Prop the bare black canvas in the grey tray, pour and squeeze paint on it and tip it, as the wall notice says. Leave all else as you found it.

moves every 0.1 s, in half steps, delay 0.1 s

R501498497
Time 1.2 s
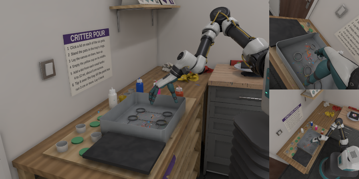C518 R529605512500600500400500503096t515488623i521606624m504606625r487607622l472604602e607514557

R501492497
R501480497e505488502
R501464497e504468500
R501448497501500502500e504452498
R503440497e505446497
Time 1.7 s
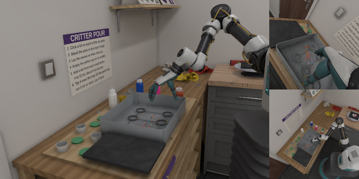C518 R529600512500600500400500503096t515488623i521606624m504606625r487607622l472604602e607511556

R503440497e505446497
R501448497e501450497
R499454498e499454498
R499454498e500454500
R499454498e500454500
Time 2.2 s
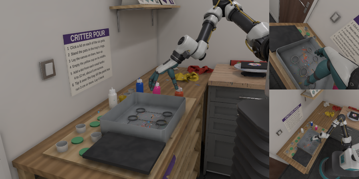C518 R529585512500600500400500503096t515488623i521606624m504606625r487607622l472604602e608494554

R500452496e500454500
R500454496e500456500
R501460497e499462503
R501472497e496470506
R501486497
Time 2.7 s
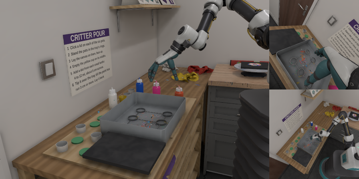C518 R529576512500600500400500503096t515488623i521606624m504606625r487607622l472604602e607484553

hold
hold
hold
hold
hold
hold
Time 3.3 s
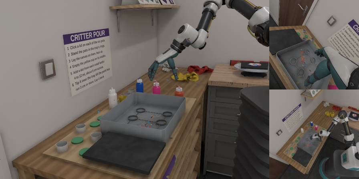C518 R529575512500600500400500503096t515488623i521606624m504606625r487607622l472604602e606482554

R497494499
R495492503501500502500
R492488506501502506500
R489484509500502509500
R484478514501502511500
R482474517501502513500
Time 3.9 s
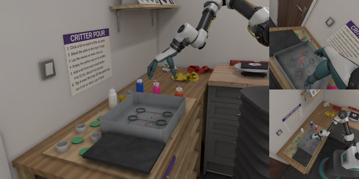C518 R527574514496600500400496504096t515488623i521606624m504606625r487607622l472604602e608483555

R481472520503504516500
R479470525502506519500
R475466531503506521500
R474462534502508523500
R474460538503510525500
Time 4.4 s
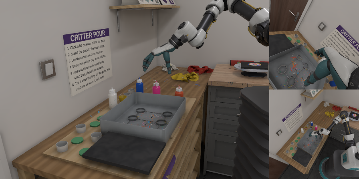C518 R521567520482598502402482507096t515488623i521606624m504606625r487607622l472604602e614490561

R475456542503510525500
R476456548504512527500
R478454554503514530500
R483454558503516531500
R486454561503520531500
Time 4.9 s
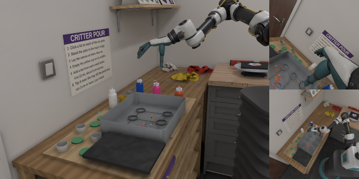C518 R514555534458591507411458517096t515488623i521606624m504606625r487607622l472604602e624508569

R489456562503522531500
R492460565503524530500
R498464567503526530500
R504468571503528530500
R508474569501530530500
